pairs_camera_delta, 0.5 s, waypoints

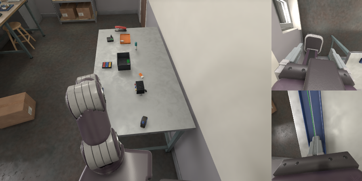R -267 159 1001, -21 46 87, 97 -4 25, 0. L -471 453 534, 0 61 79, 7 -79 61, 94. Camera 1714, 0 -61 -79

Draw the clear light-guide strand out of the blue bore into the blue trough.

R: position x=+0 y=+1 z=+1 rotation rx=+0.5 ry=+0.1 rz=+0.0 grip=+13 | L: position x=+0 y=+0 z=+0 rotation rx=+0.0 ry=+0.0 rz=+0.0
